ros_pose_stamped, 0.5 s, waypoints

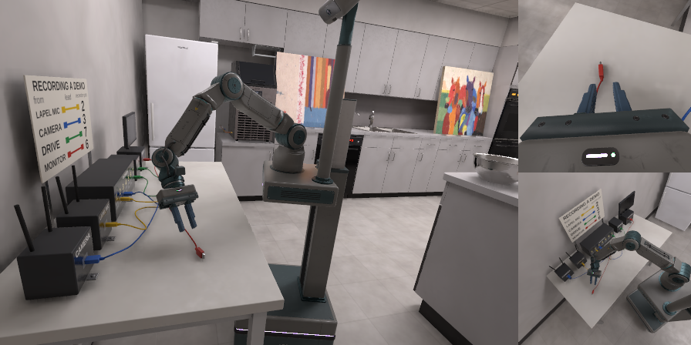R 399 503 71, -45 51 -73, 74 68 2, 28. Base. Camera 212 1207 470, -2 -96 -29, -100 -1 8
pose: {position: {x: 0.3986, y: 0.5034, z: 0.0708}, orientation: {x: -0.372, y: -0.853, z: -0.154, w: 0.332}}
gripper: {position: 0.0279}
base: {forward: 0.0000, left: 0.0000, turn_left: 0.000}

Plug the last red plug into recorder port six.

pose: {position: {x: 0.3625, y: 0.5299, z: 0.0175}, orientation: {x: -0.366, y: -0.853, z: -0.156, w: 0.337}}
